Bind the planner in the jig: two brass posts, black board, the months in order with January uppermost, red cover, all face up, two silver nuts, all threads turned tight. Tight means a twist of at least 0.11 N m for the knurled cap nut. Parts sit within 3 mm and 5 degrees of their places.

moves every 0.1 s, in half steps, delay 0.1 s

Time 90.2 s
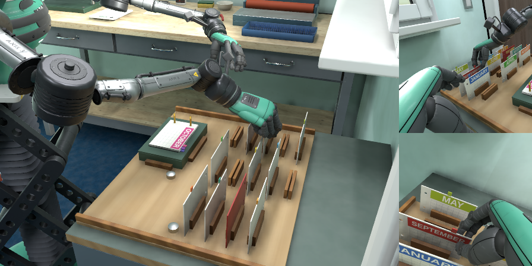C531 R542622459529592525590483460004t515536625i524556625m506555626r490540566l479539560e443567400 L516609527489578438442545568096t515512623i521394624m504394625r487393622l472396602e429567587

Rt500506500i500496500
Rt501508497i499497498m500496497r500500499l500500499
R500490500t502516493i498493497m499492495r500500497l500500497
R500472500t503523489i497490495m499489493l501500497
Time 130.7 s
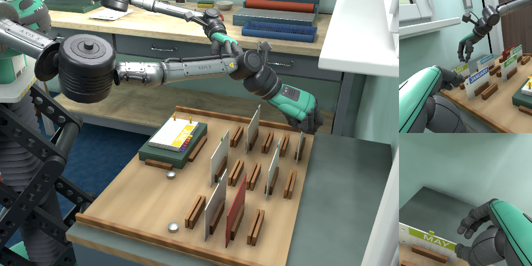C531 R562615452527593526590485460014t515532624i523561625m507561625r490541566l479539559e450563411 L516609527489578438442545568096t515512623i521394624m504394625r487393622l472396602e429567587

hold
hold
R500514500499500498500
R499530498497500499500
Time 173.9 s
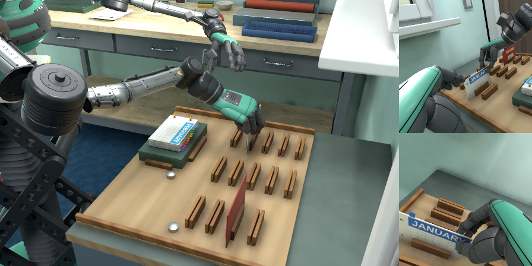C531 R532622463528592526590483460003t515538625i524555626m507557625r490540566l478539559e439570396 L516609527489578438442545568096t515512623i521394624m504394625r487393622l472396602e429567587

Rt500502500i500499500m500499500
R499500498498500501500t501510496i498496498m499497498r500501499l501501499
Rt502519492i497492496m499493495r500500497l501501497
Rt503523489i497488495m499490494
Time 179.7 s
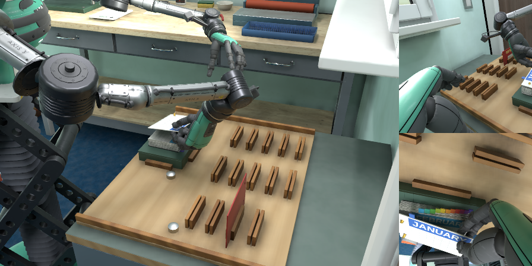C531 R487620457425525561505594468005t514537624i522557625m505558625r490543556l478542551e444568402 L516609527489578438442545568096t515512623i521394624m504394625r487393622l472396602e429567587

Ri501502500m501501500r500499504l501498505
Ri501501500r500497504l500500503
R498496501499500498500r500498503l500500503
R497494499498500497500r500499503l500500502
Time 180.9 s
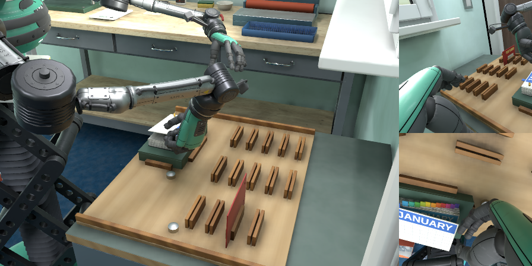C531 R482618450428536560516592464014t515532624i524561625m506561625r490540566l479540559e437566390 L516609527489578438442545568096t515512623i521394624m504394625r487393622l472396602e429567587

R500454493491494459500
R504448491488492455500
R512454474489492453500e470460455
R522466453488492451500
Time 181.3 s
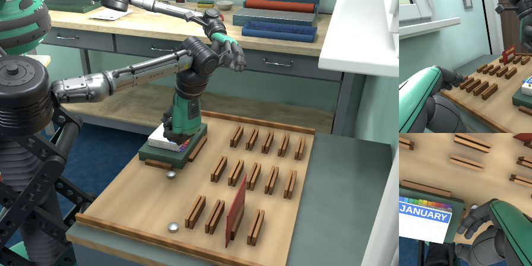C531 R483610447440559553542580458014t515532624i524561625m506561625r490540566l479539560e431561381 L516609527488578438442546568096t515512623i521394624m504394625r487393622l472396602e429567587

R536482425489494453500
R545496406490494454500
R547504395489494457500
R547504395489494457500
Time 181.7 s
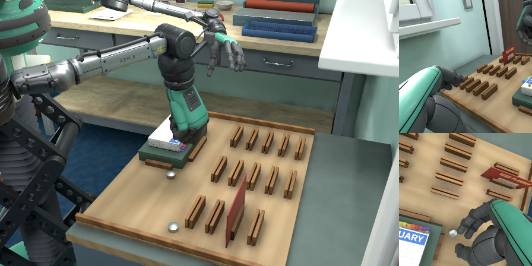C531 R491607431463582544569556455014t515532624i524561625m506561625r490540566l479539560e421554371 L516609527488578438442546568096t515512623i521394624m504394625r487393622l472396602e429567587

R547504395489494457500
R545506396489492457500
R547508395488494455500
R548510396490494454500
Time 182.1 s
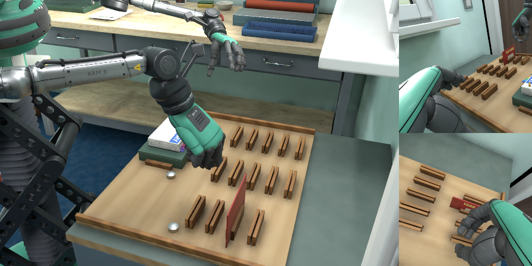C531 R502608408489593536585527456014t515532624i524561625m506561625r490540566l479539560e408548364 L516609527489578438442546568096t515512623i521394624m504394625r487393622l472396602e429567587

R545516406491494456500
R539522419491496459500
R526528448493496467500
R513530475494498475500
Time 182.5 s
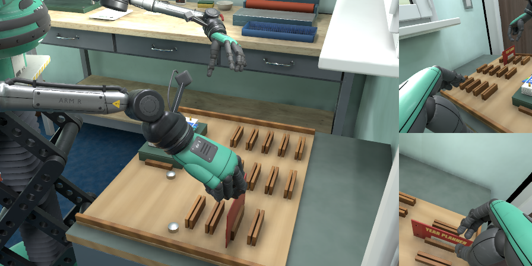C531 R512611387518594528591495459014t515532624i524561625m506561625r490540566l479539560e401545362 L516609527489578438442545568096t515512623i521394624m504394625r487393622l472396602e429567587

R505522492497500488500
R502510499500500496500
hold
hold
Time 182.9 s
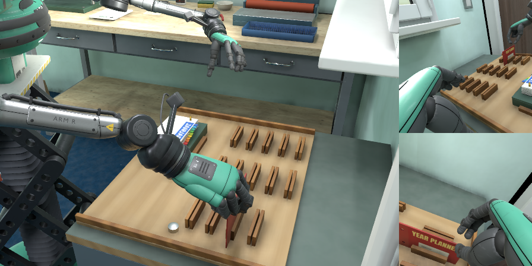C531 R514615384528593526590484461014t515532624i524561625m506561625r490540566l479539560e401546362 L516609527489578438442545568096t515512623i521394624m504394625r487393622l472396602e429567587

hold
R500514500
R500528500
R500532500
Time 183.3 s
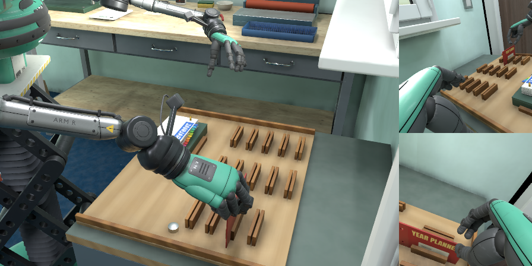C531 R514616384528593525590483460014t515532624i524561625m506561625r490540566l479539560e401546362 L516609527489578438442545568096t515512623i521394624m504394625r487393622l472396602e429567587

R500528500
R500516500
R500504500
hold
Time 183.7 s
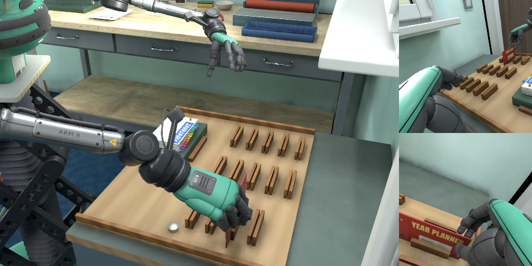C531 R514622384528593526590484460014t515532624i524561625m506561625r490540566l479539560e402549362 L516609527489578438442545568096t515512623i521394624m504394625r487393622l472396602e429567587

hold
Rt500505500i500495500m500496500
hold
Ri500495500m500496500
Rt500504500i500495500m500496500
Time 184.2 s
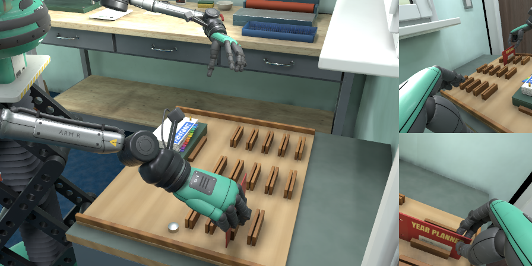C531 R514622384528593526590484460006t515537624i524557625m506558625r490540566l479539560e402549362 L516609527489578438442545568096t515512623i521394624m504394625r487393622l472396602e429567587

Rt500504500i500495500m500496500
Rt500504500i500495500m500496500
Rt500501500i500499500
Rt501509497i499495498m500497498r500500499l500500499
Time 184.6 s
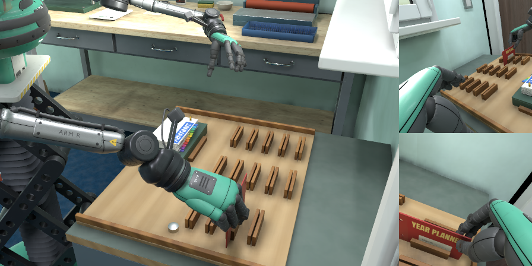C531 R514622384528592526590484460000t515538625i524553626m506554625r490540566l479539560e402549362 L516609527489578438442545568096t515512623i521394624m504394625r487393622l472396602e429567587

R500490500t502518493i498492496m499494496r500500497l501500497
R500470500t503523490i497489495m499491495
R500450500r500500497l501501497
R499436498502500503500i497488495m500490495r500500497l501500497
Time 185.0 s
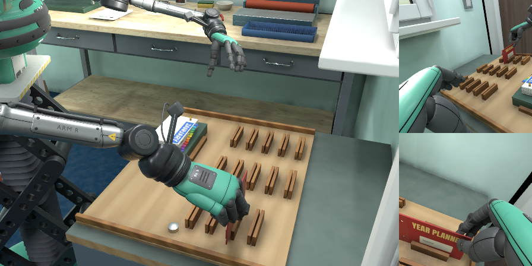C531 R515618384528593525590483460000t515541624i524553625m506553625r491540563l479539557e402548362 L516609527488578438442545568096t515512623i521394624m504394625r487393622l472396602e429567587

R501422502505498508500l500500498
R500404507508498516500r500500497l500500498
R490418530508500528500
R480462562511502540500r499500497l500501498
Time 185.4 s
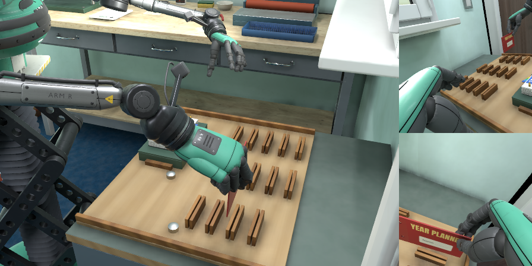C531 R514600385520593529591493460000t515541624i525552625m508553625r491540560l479539554e399543361 L516609527489578438442545568096t515512623i521394624m504394625r487393622l472396602e429567587

R474498583512504549500e553522516
R473510588511506552500
R473510588510506550500r500501499l500501499
R471514589510506553500
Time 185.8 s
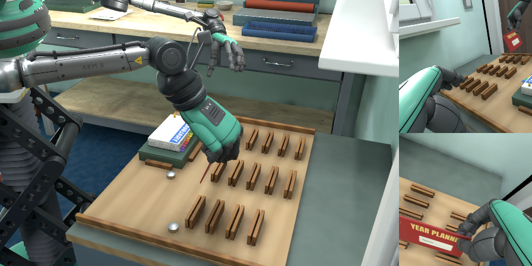C531 R507599403488592538586529458000t515541624i525552625m508553625r490540558l479540552e409546364 L516609527488578438442545568096t515512623i521394624m504394625r487393622l472396602e429567587

R472516586510508553500
R472518586510508550500r500501499l500501499
R472520586510506550500
R471524585511506552500
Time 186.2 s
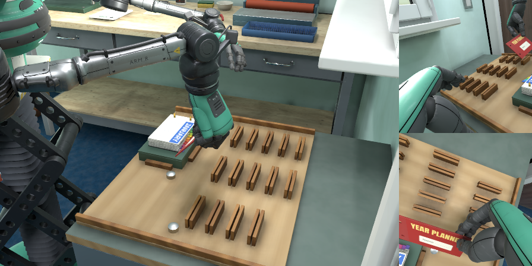C531 R500602422457577547566562458000t515541624i525552625m508553625r490541557l478542551e424552372 L516609527489578438442545568096t515512623i521394624m504394625r487393622l472396602e429567587

R471526585511506552500r500502499
R471528585510506550500
R472528579509506549500
R472528572509506544500
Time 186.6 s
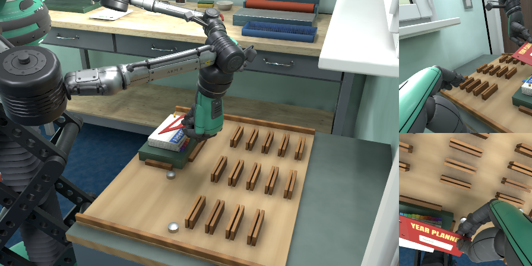C531 R493607441434552555536586462000t515541624i525552625m508553625r490543556l478542551e436559385 L516609527489578438442545568096t515512623i521394624m504394625r487393622l472396602e429567587

R476524563507506538500e528518551
R480520551508504531500
R486514537505504523500
R490512525502502515500
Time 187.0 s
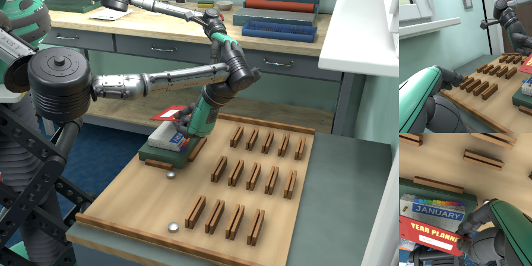C531 R488611454425529560510594467000t515541624i525552625m508553625r490543556l478542551e443564397 L516609527489578438442545568096t515512623i521394624m504394625r487393622l472396602e429567587

R494506513503500508500
hold
R500500500500502500500t504522491
hold
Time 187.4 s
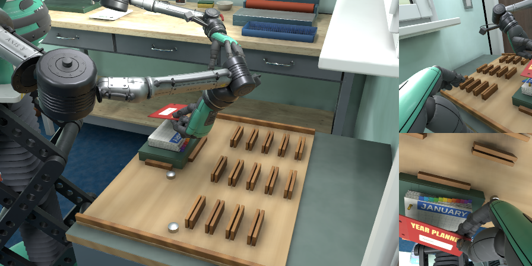C531 R487612457424524561505595468000t515541624i525552625m508553625r490543556l478542551e444565400 L516609527489578438442545568096t515512623i521394624m504394625r487393622l472396602e429567587

R500500500500500500500
hold
hold
R499506498499500503500
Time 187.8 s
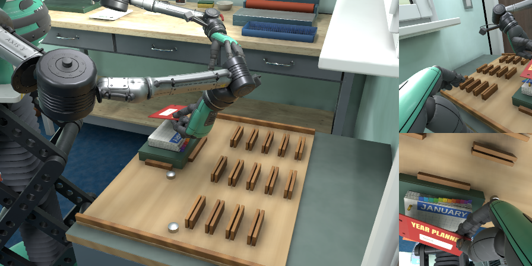C531 R487612457425524561504595468000t516541624i525552625m508553625r490543556l478542551e444565400 L516609527489578438442545568096t515512623i521394624m504394625r487393622l472396602e429567587

R499514498499500506500
R499516498498500508500
R499516498
R499512498499500503500
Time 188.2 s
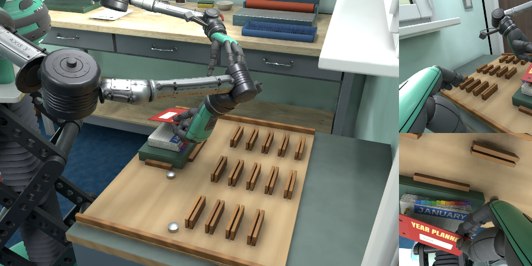C531 R487615456424521561500594467000t516541624i525552625m508553625r490543556l478542551e445566403 L516609527489578438442545568096t515512623i521394624m504394625r487393622l472396602e429567587

R497510499
R498508501
R500508500
R500510500
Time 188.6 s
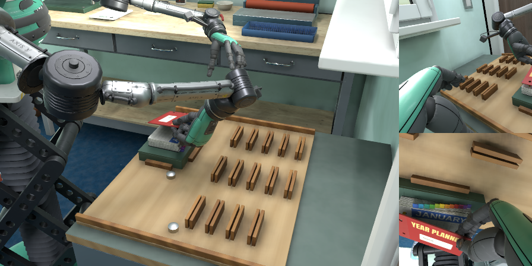C531 R486617456423521561499594467000t516541624i525552625m508553625r490543556l478542551e445567404 L516609527489578438442545568096t515512623i521394624m504394625r487393622l472396602e429567587

R500512500
R500508500
hold
hold
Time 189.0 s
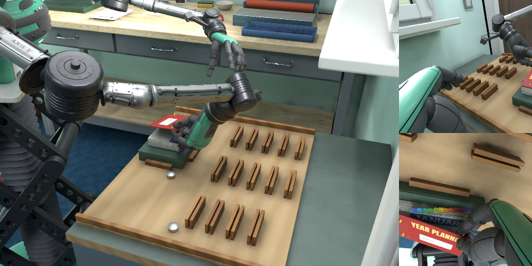C531 R487619456423521561500594467000t516541624i525552625m508553625r490543556l478542551e445568405 L516609527489578438442545568096t515512623i521394624m504394625r487393622l472396602e429567587

hold
Rt502511496i498495498m499495498
Rt499500500i500499500m500499500
Rt500499500i500501500m500501500
Rt500499500i500501500m500502500
Rt500499499i500502499m500502499
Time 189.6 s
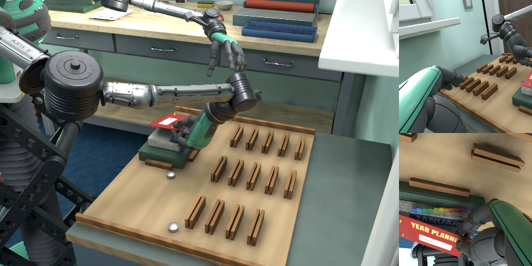C531 R487619456423521561500594467000t515539625i525553626m508554625r490543556l478542551e445568405 L516609527489578438442545568096t515512623i521394624m504394625r487393622l472396602e429567587

Rt500498500i500503500m500503500
Rt500492500i500509500m500508500r500498504l501498502
Rt500487500i500514500m499513500l500499503
Ri499512500m499511500r500498507l500498506
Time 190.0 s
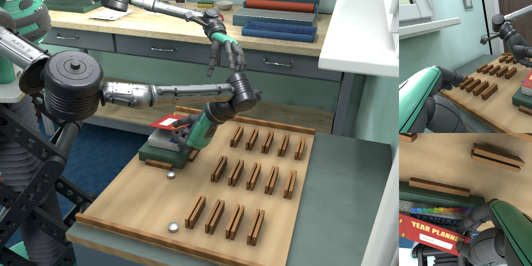C531 R487619456424521561500594467008t515536624i525558625m508559625r490542557l478541551e445568405 L516609527489578438442545568096t515512623i521394624m504394625r487393622l472396602e429567587

Rt500493500m499507501l500500504
Rm499506501r500500504l500500502
Rm499505501r500500502l500500502
Rr500500502
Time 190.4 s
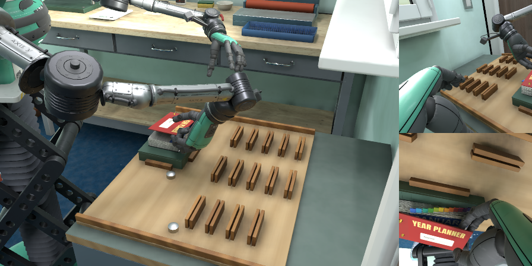C531 R487619456424521561500594467029t515525624i524570625m506568625r490541563l478540557e445568405 L516609527489578438442545568096t515512623i521394624m504394625r487393622l472396602e429567587

Rm500503501l501499502
R497498499m500501500r500500501l501499502
R497494499499500498500
R497492499498500497500m500499500
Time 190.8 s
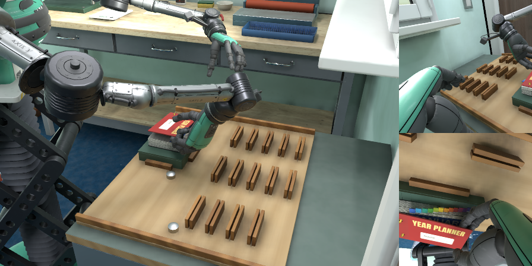C531 R486619456424521561500594467032t515524624i524569625m506572626r490540565l479539559e445568404 L516609527489578438442545568096t515512623i521394624m504394625r487393622l472396602e429567587

R494490499500500496500
R490492492498500494500m501498500
R484494479496500490500
R481496470495498489500
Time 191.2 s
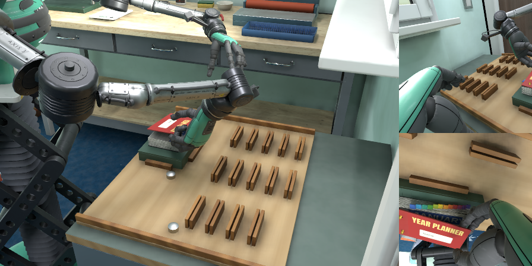C531 R485618456424525561503594466031t515524624i524570625m506571626r490540566l479539560e444567401 L516609527489578438442545568096t515512623i521394624m504394625r487393622l472396602e429567587

R482494464497498488500m500499500
R489484471495494482500
R498470485493486474500
R502458496493480467500
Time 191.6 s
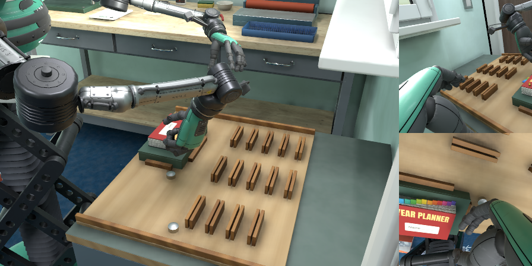C531 R482616449426535558514592463031t515524624i524570625m507570626r490540566l479539560e438566391 L516609527489578438442545568096t515512623i521394624m504394625r487393622l472396602e429567587

R504450500492476460500
R503454498491474459500
R500464493491474459500e484472470
R496480490491474459500e480472468
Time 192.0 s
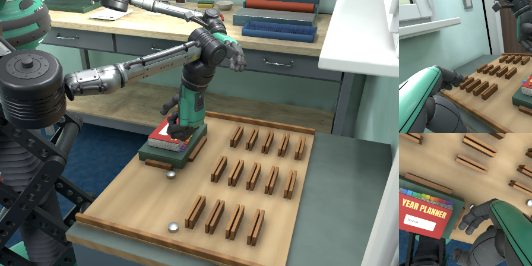C531 R483608447431559542545580462031t515524624i524570625m507570626r490540566l479539560e436560385 L516609527488578438442546568096t515512623i521394624m504394625r487393622l472396602e429567587

R494494487489474457500e471480466
R493502485489474457500
R492506484492474458500
R492508484492474458500
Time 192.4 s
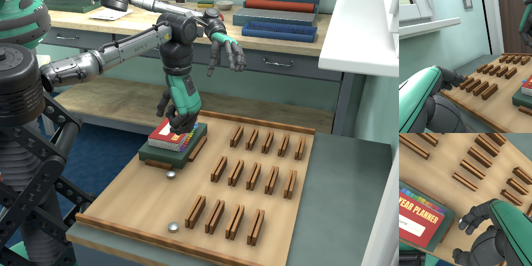C531 R483606444448582524575558468031t515524624i524570625m507570626r490540566l479539560e430556378 L516609527489578438442545568096t515512623i521394624m504394625r487393622l472396602e429567587

R492508484491474459500
R492508484491474459500
R490508485491474456500
R490520485492476460500
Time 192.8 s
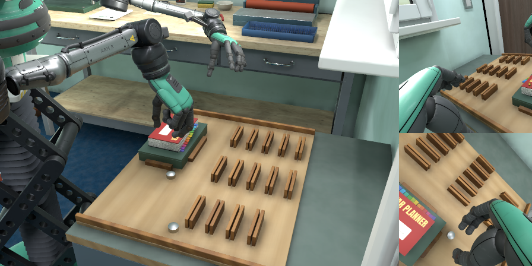C531 R482609440473596509594528482031t515524624i524570625m507570626r490540566l479539560e420553371 L516609527488578438442545568096t515512623i521394624m504394625r487393622l472396602e429567587

R494542487493480467500
R499558491496486474500
R502562496497490483500
R503558498498494489500
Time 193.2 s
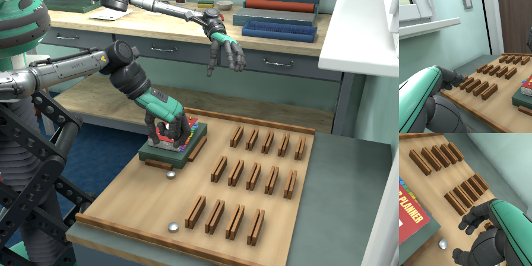C531 R482617437497600501600503496031t515524624i524570625m507570626r490540566l479539560e411553366 L516609527489578438442546568096t515512623i521394624m504394625r487393622l472396602e429567587

R502552499498496494500
R502536499500498496500
R502516499
R500504500499500498500
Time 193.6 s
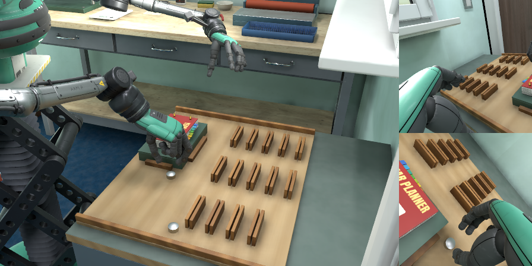C531 R483628437503600500600497499031t515524624i524570625m507570626r490540566l479539560e411557367 L516609527489578438442545568096t515512623i521394624m504394625r487393622l472396602e429567587

hold
hold
hold
R501514502502500499500
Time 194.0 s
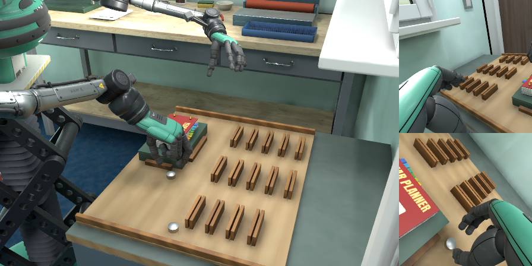C531 R483628437504600500600496499031t515524624i524570625m507570626r490540566l479539560e411557367 L516609527489578438442545568096t515512623i521394624m504394625r487393622l472396602e429567587

R499530503
R499534503
R499528503
R498524501
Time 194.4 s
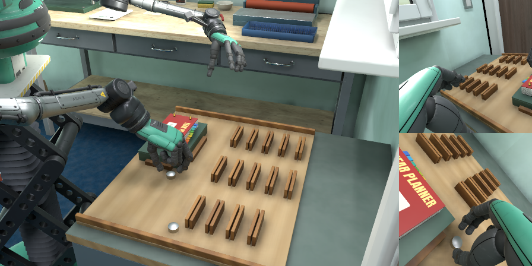C531 R483634437504600500600496499031t515524624i524570625m507570626r490540566l479539560e412559368 L516609527489578438442545568096t515512623i521394624m504394625r487393622l472396602e429567587

R499520498e504504502
R499512498e506500501
R500504500
hold
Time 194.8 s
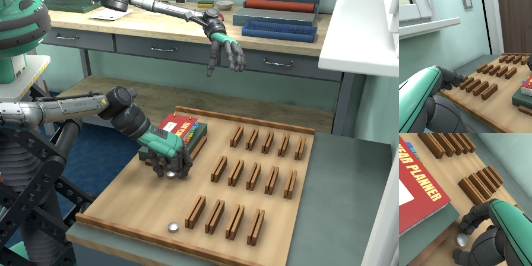C531 R483638437504600500600496499031t515524624i524570625m507570626r490540566l479539560e412561369 L516609527489578438442545568096t515512623i521394624m504394625r487393622l472396602e429567587

hold
Rt500505500i500495500m500494500
hold
Ri500494500m500494500
Rt501506500i500495500m500496500
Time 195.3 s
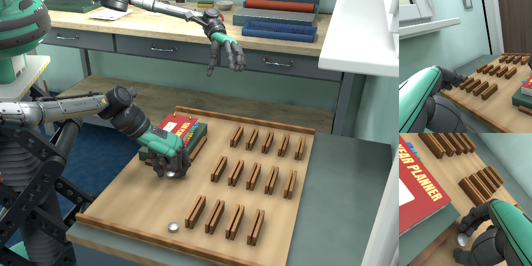C531 R483638437504600500600496499024t514525625i524566626m507564626r490540566l479539560e412560369 L516609527489578438442546568096t515512623i521394624m504394625r487393622l472396602e429567587

Rt501506500
Rt501506499i500498499m500498499
Rt501513497i499495499m499496498r500500498l500500498
Rt501506499i500501500m499500500r500500501l500500499
